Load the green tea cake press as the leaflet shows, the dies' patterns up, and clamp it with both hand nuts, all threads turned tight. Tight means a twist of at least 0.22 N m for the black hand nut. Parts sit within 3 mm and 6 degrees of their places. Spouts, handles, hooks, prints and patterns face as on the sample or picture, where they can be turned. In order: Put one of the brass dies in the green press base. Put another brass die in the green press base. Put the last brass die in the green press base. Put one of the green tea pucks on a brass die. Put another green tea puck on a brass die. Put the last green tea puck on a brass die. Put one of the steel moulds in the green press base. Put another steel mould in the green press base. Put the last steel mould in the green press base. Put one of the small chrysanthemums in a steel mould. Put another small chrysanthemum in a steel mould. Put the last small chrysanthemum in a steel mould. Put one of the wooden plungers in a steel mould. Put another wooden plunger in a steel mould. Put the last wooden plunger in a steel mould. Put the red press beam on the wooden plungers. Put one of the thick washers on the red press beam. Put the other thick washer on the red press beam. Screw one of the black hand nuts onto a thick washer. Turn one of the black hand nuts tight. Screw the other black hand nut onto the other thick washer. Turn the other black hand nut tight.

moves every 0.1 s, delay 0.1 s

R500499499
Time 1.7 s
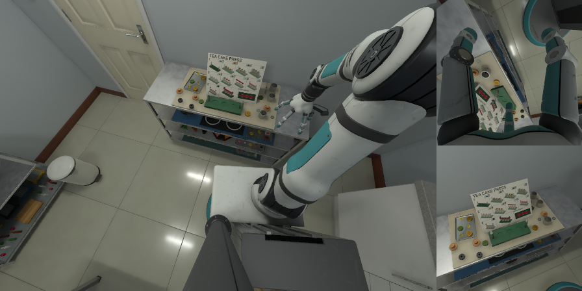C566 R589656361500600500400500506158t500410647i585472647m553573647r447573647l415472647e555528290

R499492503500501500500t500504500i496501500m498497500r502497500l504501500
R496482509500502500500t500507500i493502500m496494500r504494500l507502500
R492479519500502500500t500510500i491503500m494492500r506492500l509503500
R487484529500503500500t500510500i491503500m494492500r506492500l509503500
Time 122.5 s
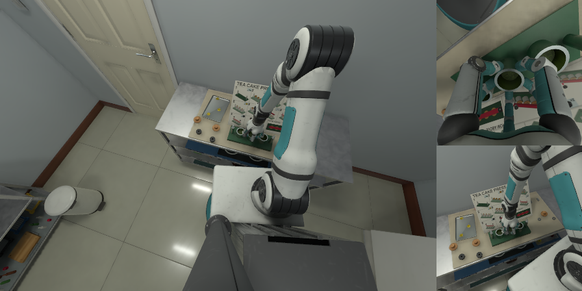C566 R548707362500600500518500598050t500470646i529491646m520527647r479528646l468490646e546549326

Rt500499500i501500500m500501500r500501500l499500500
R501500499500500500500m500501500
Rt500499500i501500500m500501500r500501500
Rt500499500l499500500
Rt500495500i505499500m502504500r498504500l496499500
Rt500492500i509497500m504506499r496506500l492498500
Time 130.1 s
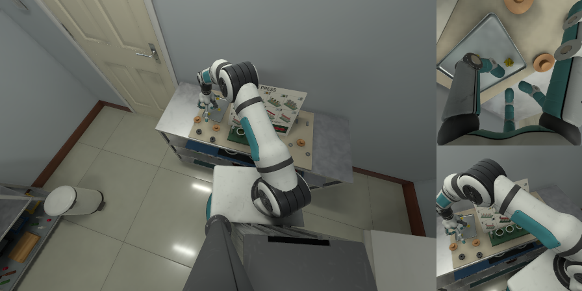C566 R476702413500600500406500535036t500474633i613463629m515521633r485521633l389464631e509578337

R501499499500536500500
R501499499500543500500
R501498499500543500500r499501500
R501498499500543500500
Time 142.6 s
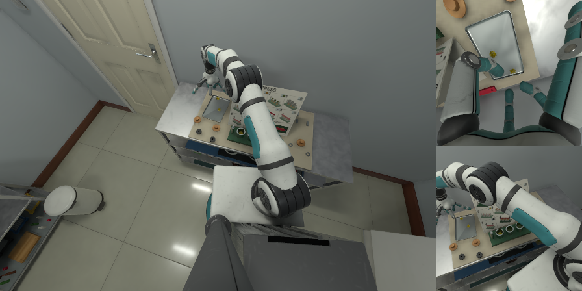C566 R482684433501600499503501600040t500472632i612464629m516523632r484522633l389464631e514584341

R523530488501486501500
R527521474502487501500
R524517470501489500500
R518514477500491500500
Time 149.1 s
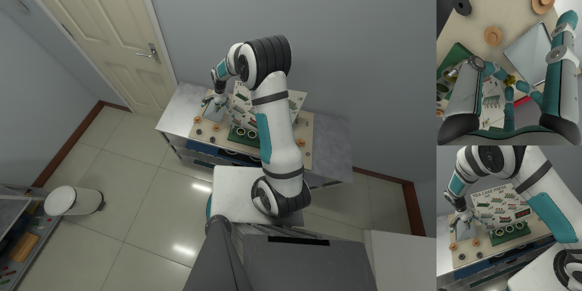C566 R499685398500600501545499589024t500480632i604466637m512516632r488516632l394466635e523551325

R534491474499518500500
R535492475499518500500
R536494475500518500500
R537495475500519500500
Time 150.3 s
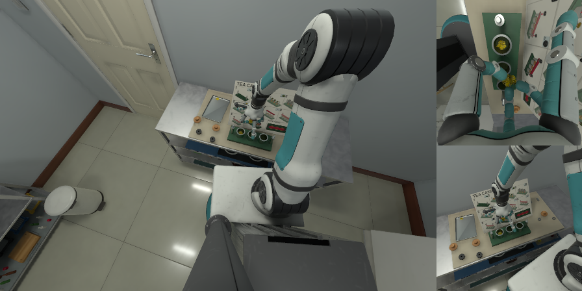C566 R543681369500600500595500531024t500480632i604466637m512516632r488516632l394466635e543536309

R537507479500518499500
R535511480500517499500
R529515484500515500500
R522517488500513500500
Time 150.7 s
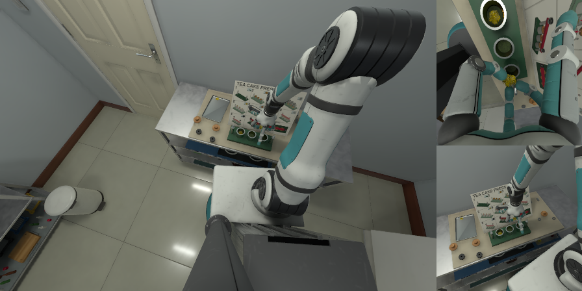C566 R560685360500600500600500501024t500480632i604466637m512516632r488516632l394466635e551536308

R513515492500510500500
R506512495500507499500
R502507497
R501503499500501500500
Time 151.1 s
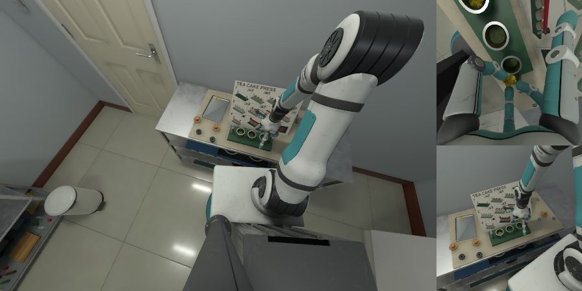C566 R565691357500600500599500487024t500480632i604466637m512516632r488516632l394466635e554538312

hold
R500499499
hold
hold
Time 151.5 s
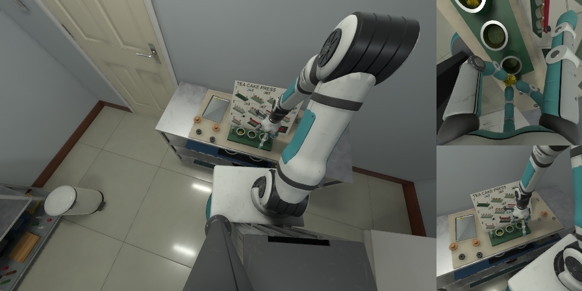C566 R565692357500600500599500487024t500480632i604466637m512516632r488516632l394466635e554538312

hold
R501512499
R501524499
R500528499
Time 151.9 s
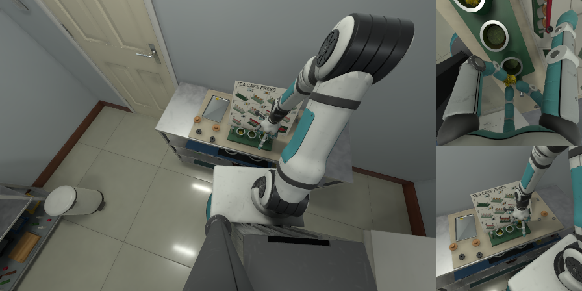C566 R565697357500600500599500487024t500480632i604466637m512516632r488516632l394466635e555542316

R500525499
R500519499
R501513499
R501506499
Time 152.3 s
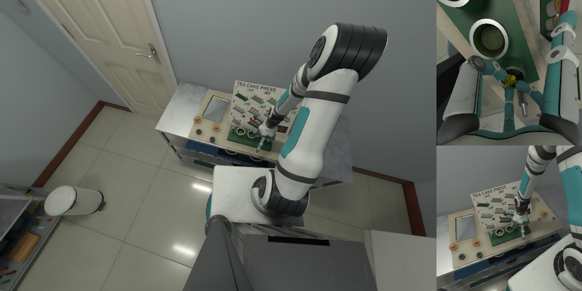C566 R565706357500600500599500487024t500480632i604466637m512516632r488516632l394466635e557548322

hold
hold
Ri504499497r499499500l498499498
R500499499500499500500i501500499r499500500l499500499
Rt500499500i500500501m500501500r500501500l499500500
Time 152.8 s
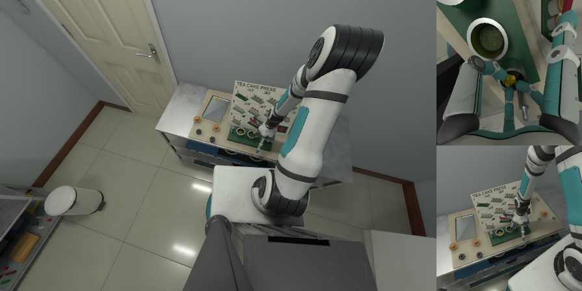C566 R565706357500600500599500487024t500480632i605466636m512516632r488516632l394466636e557548323

R500499499500501500500m501501500r500501500l499500499
R501499499500501500500t500498500r500501500
R501499499500499500500t500496500i503499498m503503500r498503500l496499497
Rt500496500i506498495m502503500r498503500l495498496
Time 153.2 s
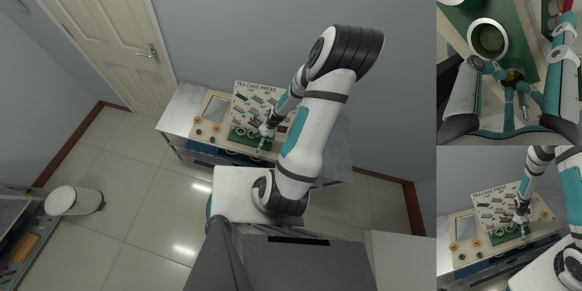C566 R565706357500600500599500487026t500479632i604466637m513517632r488517632l394466635e557548323

R500497499500501500500i507498494l495498495
R501486499i506498495
R501473499l498499498
R502465499l498499498
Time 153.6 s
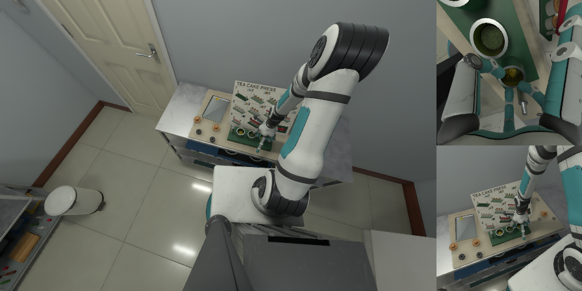C566 R565701357500600500599500487033t500475632i611464631m514520632r486520632l391465633e556544318

R502464499
R502471500i501500499l496499496
R501480500
R501490499
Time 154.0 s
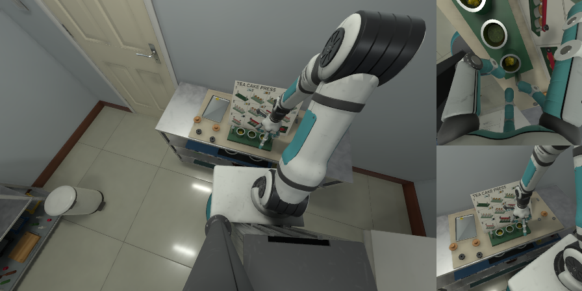C566 R566689357500600500599500487033t500475632i612464630m514520632r486520632l391464632e554537311

R501495499
hold
hold
hold
B501504500
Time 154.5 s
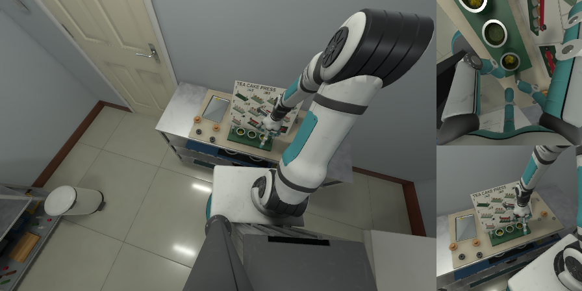C566 R566687357500600500599500487033t500475632i613464629m514520632r486520632l390464632e554536308

B505515500
B509530500
B513543499
B515550499
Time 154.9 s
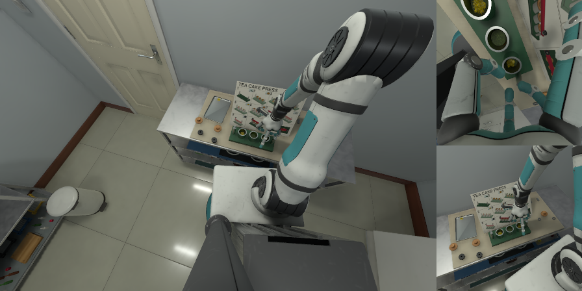C566 R565687358500600500599500487033t500475632i613464629m514520632r486520632l390464632e549536310

B515550500
B513542500
B509528500
B504512500
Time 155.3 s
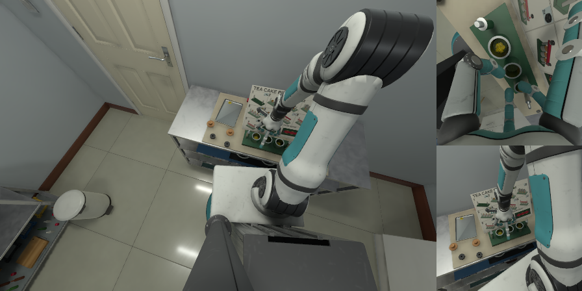C566 R567687357501600500599499487033t500475632i613464629m514520632r486520632l390464632e554536308

hold
hold
hold
hold
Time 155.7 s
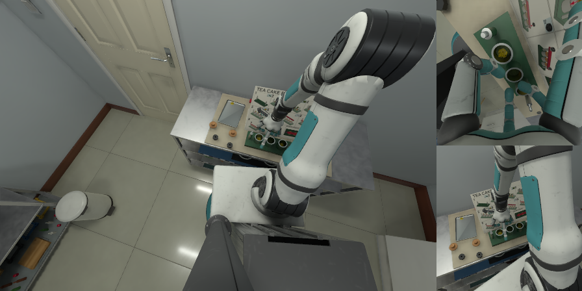C566 R566687357500600500599500487033t500475632i613464629m514520632r486520632l390464632e554536308

hold
hold
hold
hold
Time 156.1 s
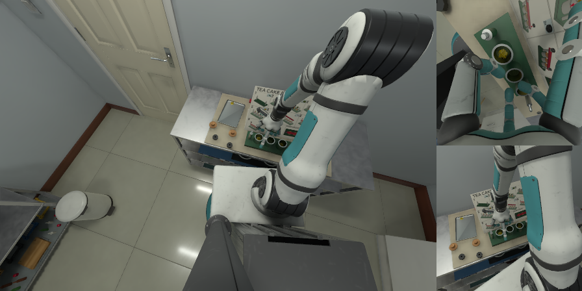C566 R566687357500600500599500487033t500475632i613464629m514520632r486520632l390464632e554536308

R497488502500495500500t500499500m501501500r499501500
R492476508500490500500
R482473517500486500500r499501500
R474478524500484500500
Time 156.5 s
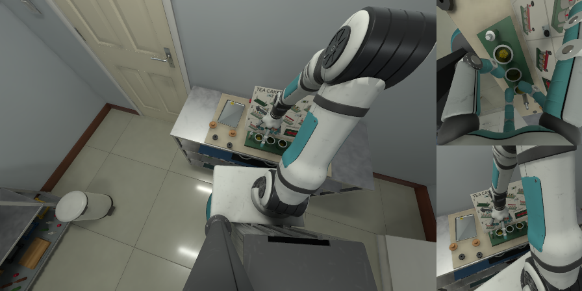C566 R564683359500600500600500494035t500475632i613464629m515520632r485520632l390464632e552534305

R468484531500483500500
R466489533500482500500
R465493534500482501500
R466496534500482501500
